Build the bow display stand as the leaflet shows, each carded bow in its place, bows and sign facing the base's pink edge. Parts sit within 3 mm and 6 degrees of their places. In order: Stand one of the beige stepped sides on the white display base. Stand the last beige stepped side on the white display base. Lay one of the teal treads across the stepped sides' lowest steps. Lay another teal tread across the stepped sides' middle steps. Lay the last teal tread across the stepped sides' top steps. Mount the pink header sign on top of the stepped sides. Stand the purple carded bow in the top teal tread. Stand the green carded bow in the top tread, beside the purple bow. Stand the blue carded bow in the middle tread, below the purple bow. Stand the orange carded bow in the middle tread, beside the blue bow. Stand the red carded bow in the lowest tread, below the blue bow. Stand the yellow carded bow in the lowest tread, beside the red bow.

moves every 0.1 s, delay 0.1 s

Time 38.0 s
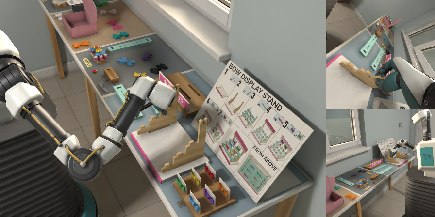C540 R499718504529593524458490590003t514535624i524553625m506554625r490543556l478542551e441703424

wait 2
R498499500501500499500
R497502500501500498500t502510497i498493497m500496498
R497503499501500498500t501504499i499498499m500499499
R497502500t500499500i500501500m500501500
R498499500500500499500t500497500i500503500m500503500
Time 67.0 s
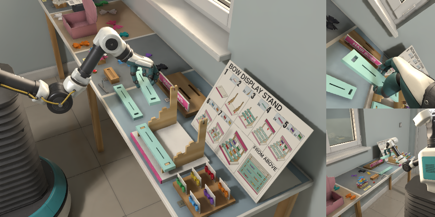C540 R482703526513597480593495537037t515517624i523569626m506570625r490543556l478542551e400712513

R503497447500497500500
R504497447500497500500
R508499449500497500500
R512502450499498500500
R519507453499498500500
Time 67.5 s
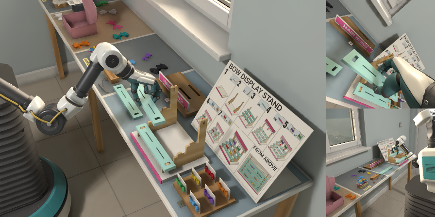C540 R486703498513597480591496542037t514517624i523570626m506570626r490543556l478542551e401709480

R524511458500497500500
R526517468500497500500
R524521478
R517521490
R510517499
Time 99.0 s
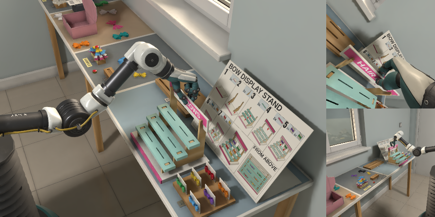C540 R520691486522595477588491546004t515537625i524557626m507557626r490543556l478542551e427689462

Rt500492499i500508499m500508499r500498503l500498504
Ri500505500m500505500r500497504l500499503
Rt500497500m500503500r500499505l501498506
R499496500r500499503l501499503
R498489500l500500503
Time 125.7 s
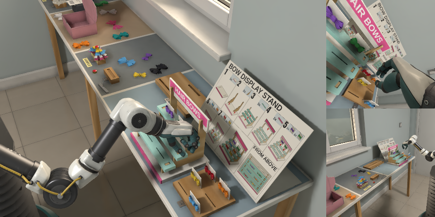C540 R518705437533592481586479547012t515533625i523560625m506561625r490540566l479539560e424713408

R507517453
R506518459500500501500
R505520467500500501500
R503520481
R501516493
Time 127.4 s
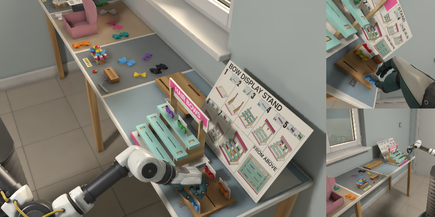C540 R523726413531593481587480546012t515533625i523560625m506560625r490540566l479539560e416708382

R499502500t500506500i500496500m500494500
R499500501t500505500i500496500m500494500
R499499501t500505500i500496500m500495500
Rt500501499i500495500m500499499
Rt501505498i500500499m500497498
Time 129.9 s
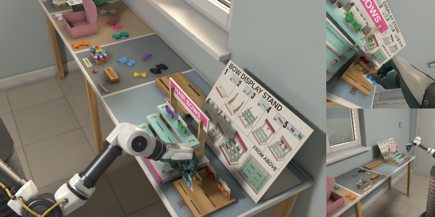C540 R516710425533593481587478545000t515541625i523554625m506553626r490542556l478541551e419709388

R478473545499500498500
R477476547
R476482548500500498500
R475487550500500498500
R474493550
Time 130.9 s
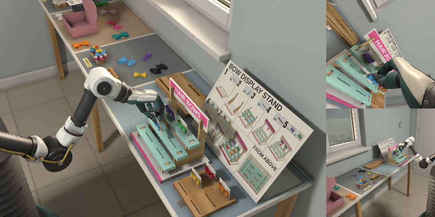C540 R492700475538590480585474546000t515541625i523554625m506553626r490542556l478541551e408722453

R494510525
R503511515
R505508507
hold
hold
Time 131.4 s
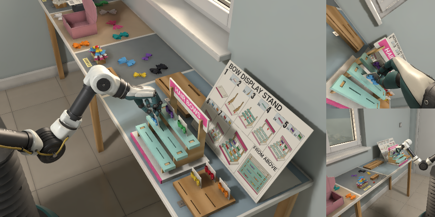C540 R491705485539590480585473546000t515541625i523554625m506553626r490542556l478541551e400722462

R498497500500500499500
hold
hold
hold
R501499501498497501500
R503500502497494502500
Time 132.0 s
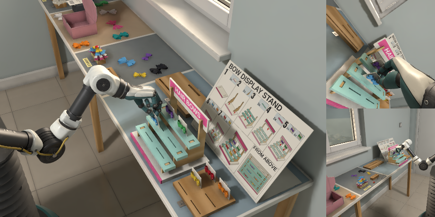C540 R491705485540590480585472546000t515541625i523554625m506553626r490542556l478541551e399722462

R503500503
R503500502
R502501502
R501501501500500500500
R500501501
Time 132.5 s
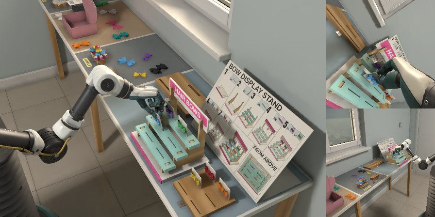C540 R493706486539590480583475551000t515541625i523554625m506553626r490542556l478541551e402721461

R500501501
R500502501
R501502501
R501501501
R501500502
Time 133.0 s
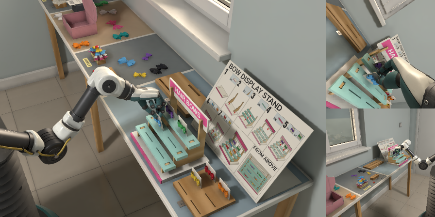C540 R494708487539590480583476551000t515541625i523554625m506553626r490542556l478541551e402722461

R502499503t500512495r500501500
R504499503
R503499502
hold
hold
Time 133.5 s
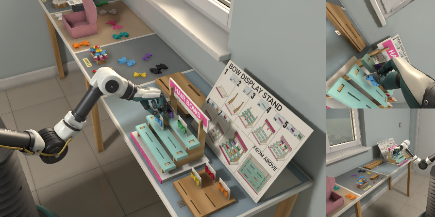C540 R496708488539590480583476551000t514541624i523554625m506553626r490543556l478541551e403721461

hold
R498499499501500501500
R497501497503500501500t501509497i499497499m500495497
R497502497503500501500t500503499i500499499m500498499
R498502498503500501500t500499500i500501500m500501500
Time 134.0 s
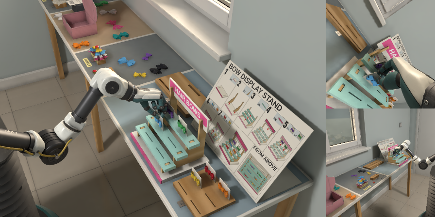C540 R495709487538591482583475550000t514541624i523554625m506553626r490543556l478541551e403721460

Rt500497500i500503500m500503500
R499499500t500495500i500505500m500505500
R498499500t500493499i500507500m500507499r500500503l500500503
Rt501495500i500503501m500505500r500499504l500499503
Rm500502500r500498507l501498506
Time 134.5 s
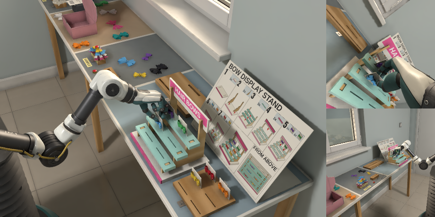C540 R495710487537592484583475550011t514534624i523560625m506560625r490542558l478541552e403722458

R498497500l500499503
Rr500501503l500500503
Ri501500500m501500500r500500502l500500502
R498497500r500500502
R496489499
R494481497r500499501l501500501
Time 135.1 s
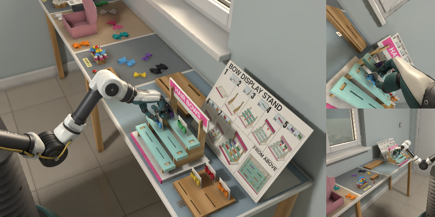C540 R495710486537592484583475550013t515533624i524560626m507561626r490541565l478540558e403722459

R493474493
R494475488
R502482478500500501500
R510492469
R518497460500501501500
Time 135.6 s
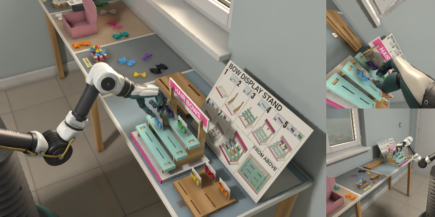C540 R494700479536592484583476550013t515533624i524560626m507561626r490540566l479540559e408719457

R521498455
R524499453499501501500
R526500454499501501500
R529503457500501501500
R531506460
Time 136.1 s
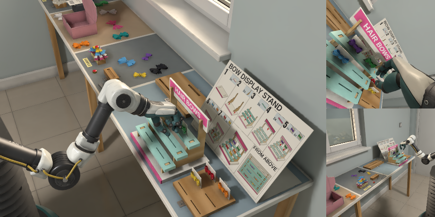C540 R508700456534592483585478549013t515533624i524560626m507561626r490540566l479540559e420718431

R534509463500501500500
R536511466500501500500
R539513470500501500500
R540514472500501500500
R540514473500501500500
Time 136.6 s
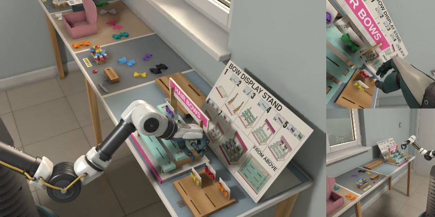C540 R528707438532593483586479547013t515533624i524560626m507561626r490540566l479540559e427710414

R539515473499501500500
R535517477
R528518482
R517518491500500499500
R507516498
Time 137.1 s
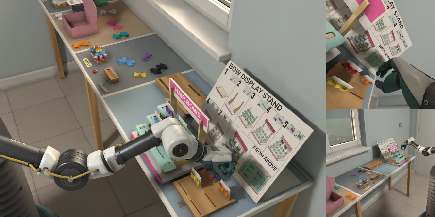C540 R546717425531593482587480546013t515533624i524560626m507561626r490540566l479540559e434699417

R501510502
hold
hold
hold
hold
R499504501
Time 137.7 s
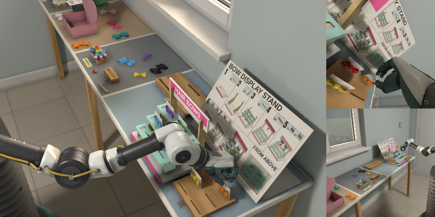C540 R548721425532593482586480546013t515533624i524560626m507561626r490540566l479540559e434698418

R499511502499501500500
R499513502
R499510501t500505500i500494500m500494500
R499506500
R499503500t500505500i499493499m500494499
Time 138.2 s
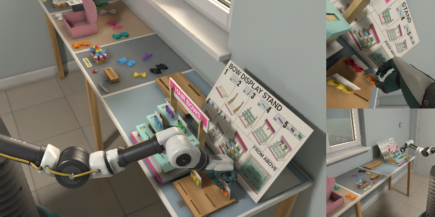C540 R548726426531593481587480545011t515534624i524559626m507560626r490540566l479540559e434699419

Rt500505500i499494499m500494499
Rt500504500
Rt500501500i500499500m499500500
Rt501506498i499498499m499499499r500500499
Rt501510496i499496498m499496498r500500497l500500497
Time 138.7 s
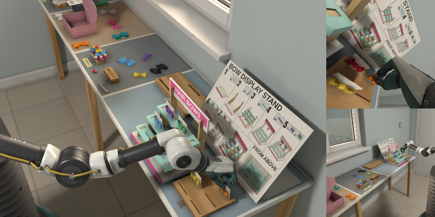C540 R548728426531593481587480545000t515538625i524552626m507553626r490540566l479540559e434699420

Rt501511495i499495497m500495497
Rt501511496i499493498m500494497r500500497
Rr500500497l501501498
R497496500l501501498
R497489500r500500497l500501498
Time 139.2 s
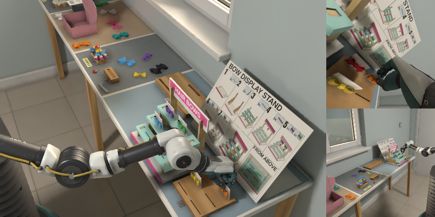C540 R548728426531593481587480545000t515539624i524552626m507553625r490540562l479540556e434699420

R497481499
R496475499r500501497l500500498
R496476499
R497484499m499495498l500501498
R498493500
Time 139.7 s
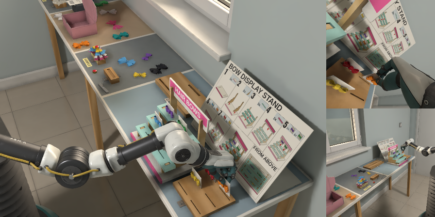C540 R547720425531593481587480545000t515539624i524551626m507552625r490541558l479541553e434698418

Rr500501499
hold
hold
R493489498r499501499
R486480496500500499500
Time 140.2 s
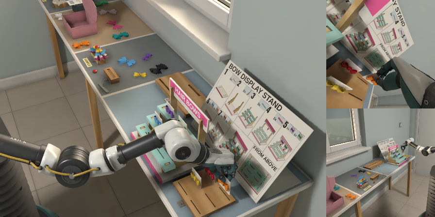C540 R547718425531593481587480545000t515539624i524551626m506552625r490542557l478542551e435697418

R477469497500500498500
R467465502500500498500
R461468513500500498500
R458476524500500498500
R458486535
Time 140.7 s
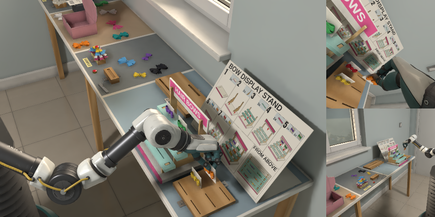C540 R533704427535592481586477545000t515539624i524551626m506552625r490542556l478542551e430704409

R460493541500500499500
R461497544500500499500
R461499543500500499500
R461499543499500498500
R462499542
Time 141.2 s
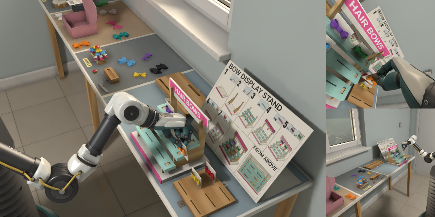C540 R512702448538591480585474545000t515539624i524551626m506552625r490542556l478542551e423716418

R467499539500500499500
R475501532500500499500
R489506523i498494497r500501500
R500509515
R503507507
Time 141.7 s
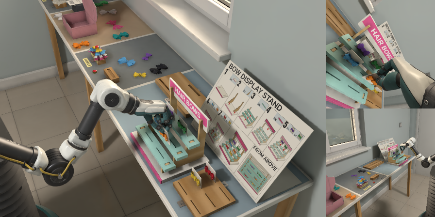C540 R500704464540590480585473545000t515539624i524551625m506552625r490543556l478542551e412723439

hold
hold
hold
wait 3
R503499502500501499500
R506501504500502498500
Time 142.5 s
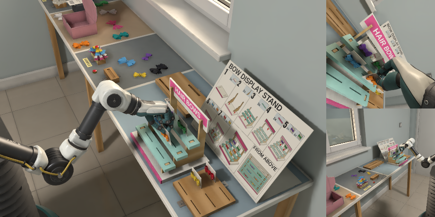C540 R501705465539590480585473546000t515539624i524551625m506552625r490543556l478542551e412724441

R505502504500502498500
R503501503
R501501501
R500501501
R500501501
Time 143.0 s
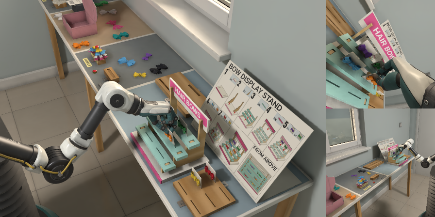C540 R504707467541589479585471543000t515539624i524551625m506552625r490543556l478542551e411724442

R500501502
R500501501
R501501501
R503500502
R504499503
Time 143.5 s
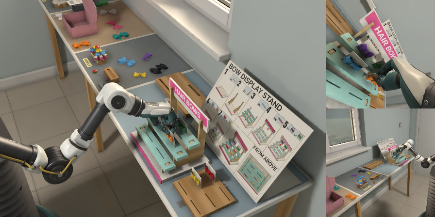C540 R505708467541589479585471544000t515539624i524551625m506552625r490543556l478542551e411724442

R503498503
hold
hold
hold
R497500498502500501500
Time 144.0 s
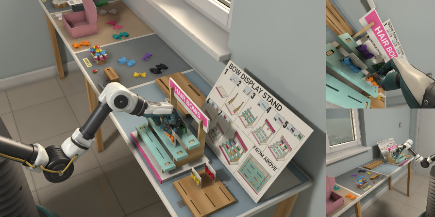C540 R506709468541589479585471544000t515539624i524551625m506553625r490543556l478542551e412723443

R496501497503500502500t501508497i498495498m500496498
R497502496503500501500t500503499i499498499m500499499
R499502498503500501500t500499500i500501500m500501500
R499501499t500497500i501503500m500503500
Rt500495500i500505500m500505500
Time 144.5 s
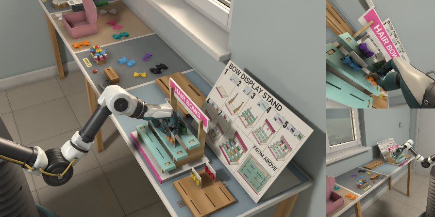C540 R506710467539591483586471542000t514538624i524552625m506554625r490543556l478542551e412724440

R498498500t500494500i500508500m500507500r500499502l501498502
R497498500t500497500m500505500r500498506l500499503
Rr500499504l501498506
R498498500
Rr500500502l500500503
